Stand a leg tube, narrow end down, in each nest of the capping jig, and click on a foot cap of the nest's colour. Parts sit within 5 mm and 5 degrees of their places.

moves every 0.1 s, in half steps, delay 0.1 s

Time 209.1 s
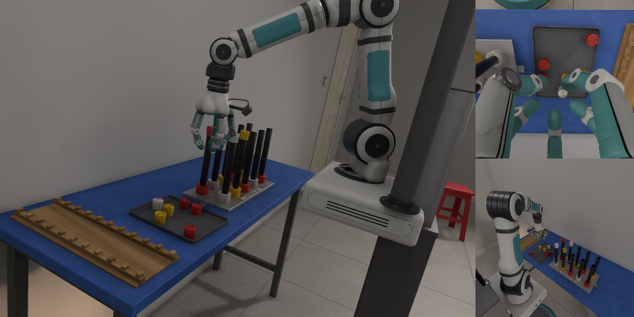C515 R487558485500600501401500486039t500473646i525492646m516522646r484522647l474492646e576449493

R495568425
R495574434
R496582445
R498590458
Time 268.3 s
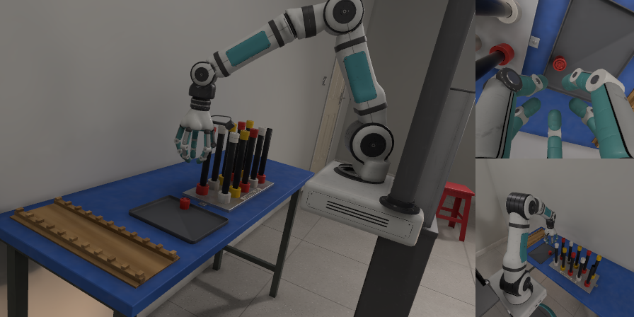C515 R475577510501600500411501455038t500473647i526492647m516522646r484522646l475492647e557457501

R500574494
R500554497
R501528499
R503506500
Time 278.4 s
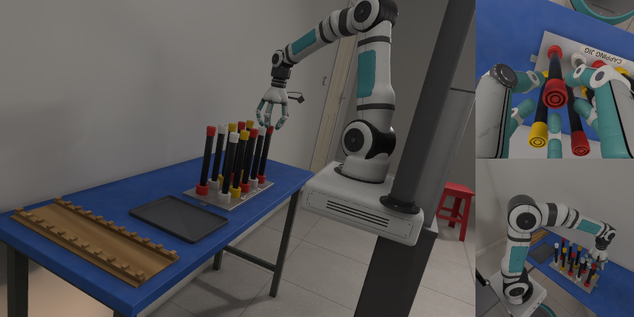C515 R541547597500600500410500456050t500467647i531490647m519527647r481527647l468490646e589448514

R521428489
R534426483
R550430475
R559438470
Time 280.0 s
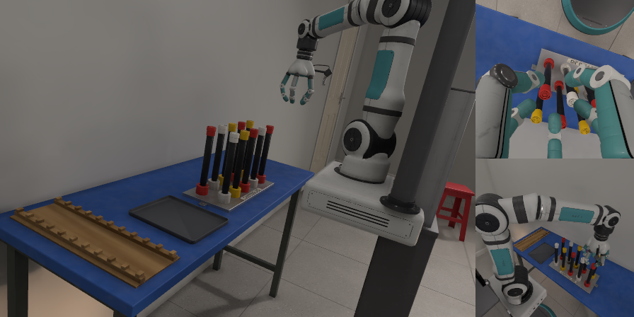C515 R558521588500600500410500456050t500467647i531490647m519527647r481527647l468490646e600446496

hold
hold
hold
hold
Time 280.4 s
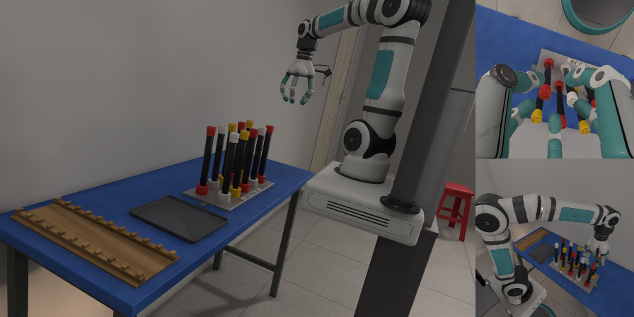C515 R558521588500600500410500456050t500467647i531490647m519527647r481527647l468490646e600446496

done
